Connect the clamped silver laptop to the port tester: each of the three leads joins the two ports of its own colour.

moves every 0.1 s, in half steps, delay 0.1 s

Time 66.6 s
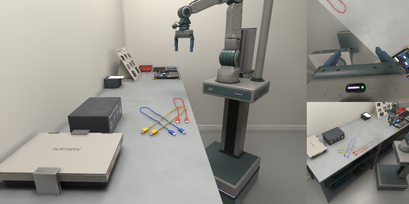C519 R549532589500600501429499570110e632451608

hold
B501500504
B505500514
B510500528
B514501543
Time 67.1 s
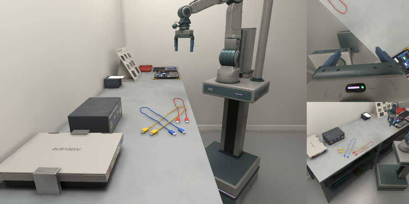C519 R548532586499600500427499569110e631451607

B518501554
R500500498 B521501562
B524501568
R500500498 B525502574
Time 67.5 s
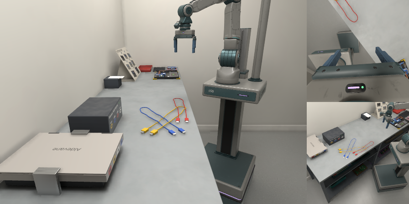C519 R547532562499600500415499553110e624451598

B526502576
B525502574
B524502569
B522502563
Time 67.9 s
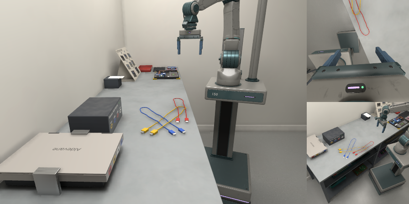C519 R550532537499600500406499535110e619451589

B519501554
B515501543
B511501531
B506501518
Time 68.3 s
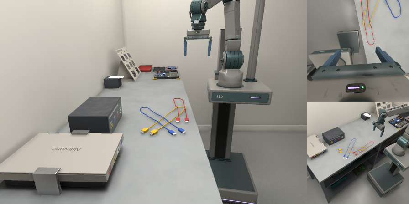C519 R556532518499600500402499520110e616451580

B503501506
R498500504 B506501501
R498500502 B514501502
B524501504
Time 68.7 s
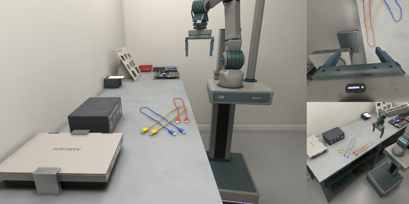C519 R557532515499600500402499518110e616451577

B532501505
B540501505
B547500506
B553501508
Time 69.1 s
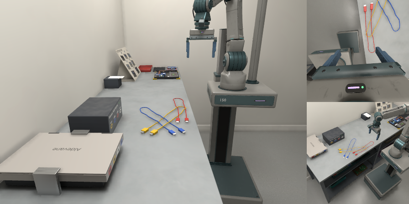C519 R556532498499600500401499516110e613451564

B558501511
B562501512
B566501511
B569501513
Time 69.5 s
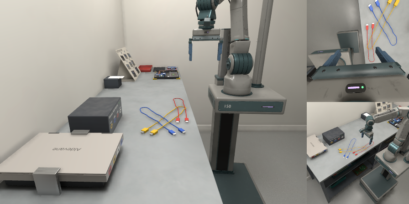C519 R555532470499600500401499512110e610451539

B570501513
B569501512
B568501512
B567500512
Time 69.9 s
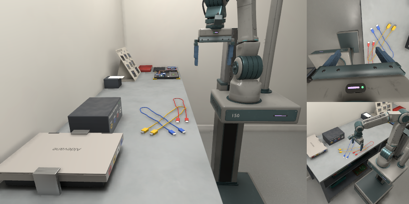C519 R554532437499600500400499508110e606451509

B564500512
B559500512
B554500512
B548500510
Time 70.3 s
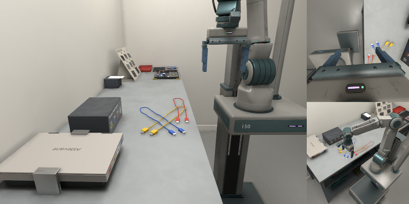C519 R555532408499600500400499504110e604451480

B541500509
B534500508
B526500506
B517500504
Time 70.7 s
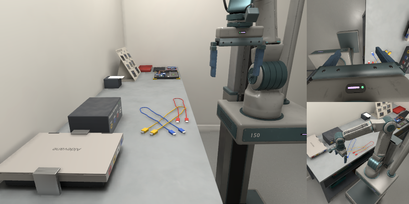C519 R556532389499600500400499502110e604451462

B508500502
hold
hold
hold
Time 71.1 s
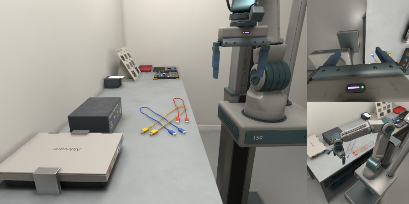C519 R556532386499600500400499502110e604451457

hold
R495506510500500500460 B500500500
R490514523500502500460
R483526545500504500460
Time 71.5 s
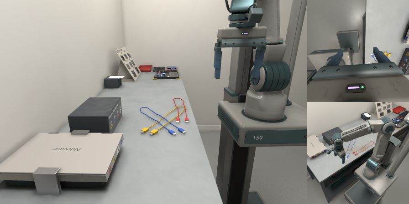C519 R555533387499600500400499502080e604451457

R476538563500504500460
R469548582500504500500
R466556594500506500500
R464560598500506500500
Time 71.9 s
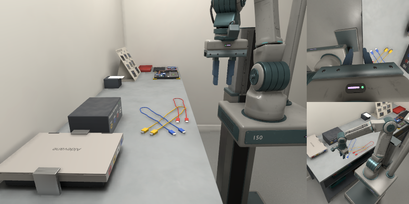C519 R550542403499600500400499505029e604452464

R464558598500506500500
R462558598500506500500
R462560598500506500500e492502501
R462560598502506500500e482500495
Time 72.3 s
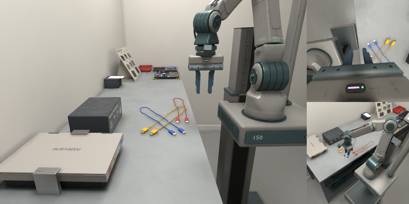C519 R541555424500600499400500510029e605453468

R462558598502506502500
R462558598502506502500
R460558596500506500500e452516533
R460556594500504500500e448528563
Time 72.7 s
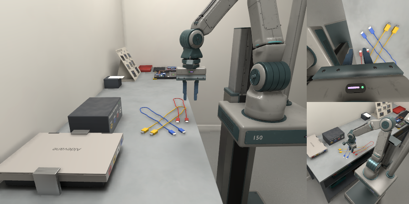C519 R534568446500600500401500514029e599454468

R464556590502504502500e454534567
R471552572502506502500e460532556
R479544551
R486534529
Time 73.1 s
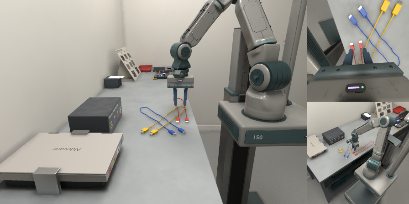C519 R526581464500600499402500518029e587462484

R493526514
R498514504
R498506502
hold
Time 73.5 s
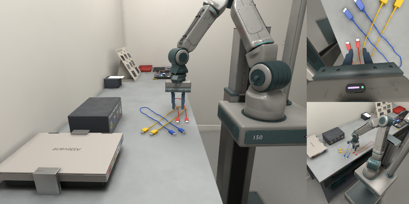C519 R525585466500600500402500518029e585464486

hold
hold
R500508498500500500496
R500522498500502500500e480504493
R500540500
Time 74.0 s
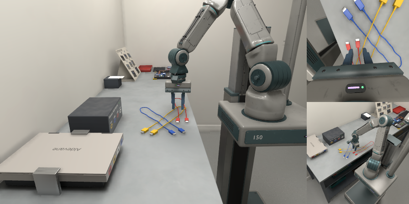C519 R525586466500600500402500518025e584465486

R502550498
R504548500
R502540500502502500500
R500530498
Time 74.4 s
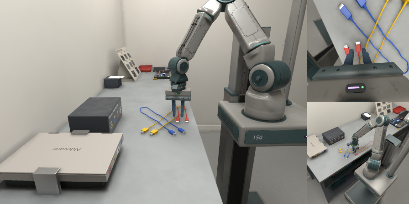C519 R526596466500600500402500519025e577468487

R498522500500500500474
R498512502
hold
hold
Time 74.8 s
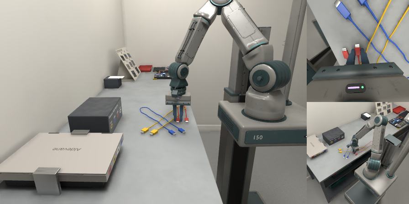C519 R525600466500600500402500519016e573471488

hold
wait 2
R498494502
R498478502
R492452499500506500500
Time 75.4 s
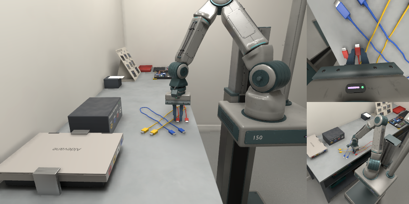C519 R525599466500600500402500519015e573470488

R480436499500516500500
R450446497498538500500
R420468495496562500500e469504482
R400484494496576500500e446522497
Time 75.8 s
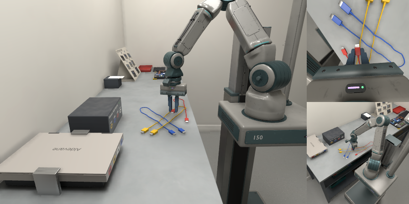C519 R518588465500600499408500540015e578467485

R392492491498582502500e441540516
R390496495500586504500e438550522
R390496495500586504500e439550516
R394494493500582504500e439548508
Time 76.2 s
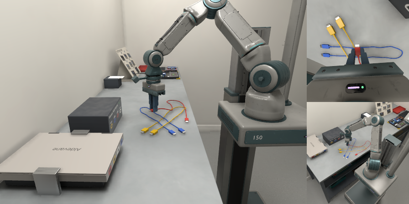C519 R494586464497600498449500586015e565474487

R400496496500578504500e442548500
R414504496500564504500e446550503
R428514497500546504500e452548501
R444526500500526502500e460548503
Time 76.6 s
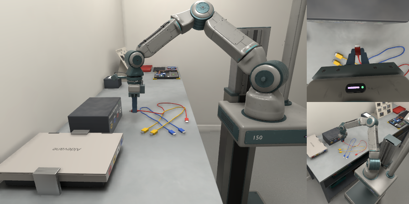C519 R474586463494600500499500600015e552486488

R460532501e467548510
R472522502500502502500e477536509
R480508503
R490500499
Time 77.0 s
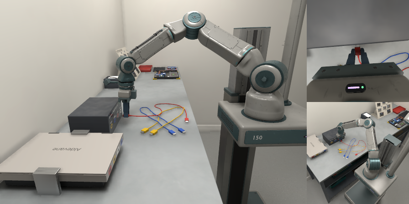C519 R465591463494600500507500600015e545495489

R496500500
hold
hold
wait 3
R496500500
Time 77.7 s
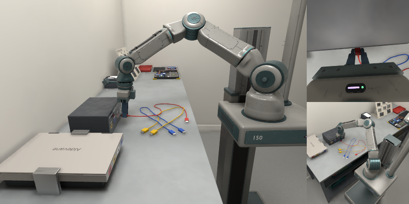C519 R464591463493600500507500600015e544496489

R492500501500498500500
R490502501
R488500501
R486500501
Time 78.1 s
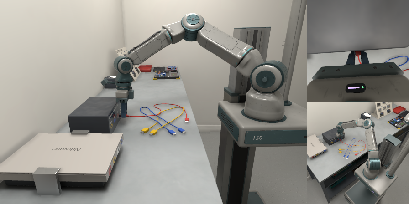C519 R463592464493600500506500600015e543497489

R482500501
R472502502
R464502502
R472502500
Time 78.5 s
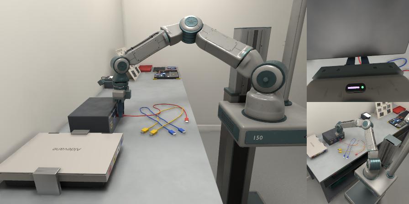C519 R460591464495600500506500600015e541500488

hold
R484504501
R494504500
R498502500
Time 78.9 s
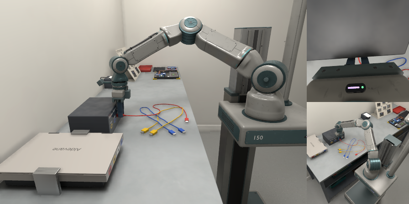C519 R460591464496600500506500600015e540501487

R500502500
hold
hold
hold
R492502499
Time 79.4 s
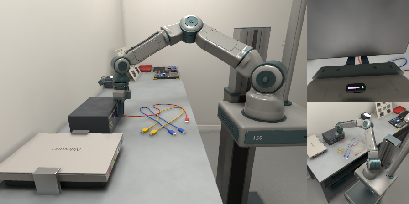C519 R460591464493600500506500600015e541499488

R482502501
R472502500
R466502502
R464504502
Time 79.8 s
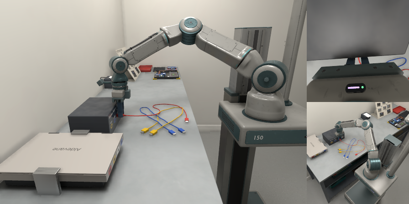C519 R460591464497600500506500600015e540501487

R466504502
R480504501
R494504500
R498504500
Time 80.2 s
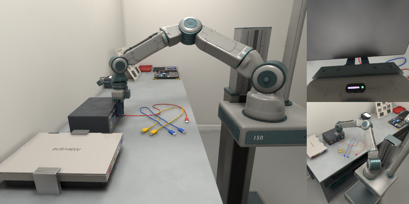C519 R460591464495600500506500600015e541500488

R500502500
R502502500
hold
hold
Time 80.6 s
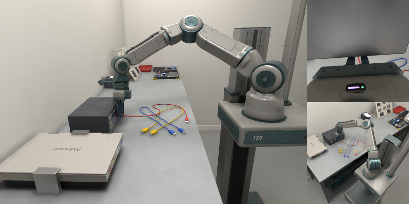C519 R460591464493600500506500600015e542499488

R512500499
R522500497
R530500496
R532502496
